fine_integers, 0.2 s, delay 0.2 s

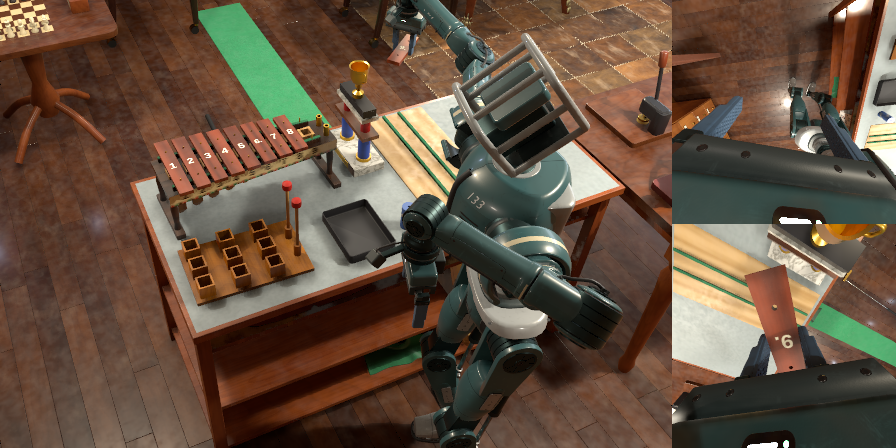R 138 -774 365, 1 1 -100, 86 -51 0, 39. L 292 297 509, 0 0 -100, 0 -100 0, 110. Base. Camera 532 1145 1577, -8 -70 -71, -100 8 2
13762,-77372,36481,-27246,-15600,-174,3917,29155,29652,50892,-31407,25,-12,11000,0,0,0

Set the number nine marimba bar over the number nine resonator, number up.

25246,-75671,37168,-25145,-18704,-76,0,29186,29654,50852,-31414,22,-8,11000,-15,-3,-1
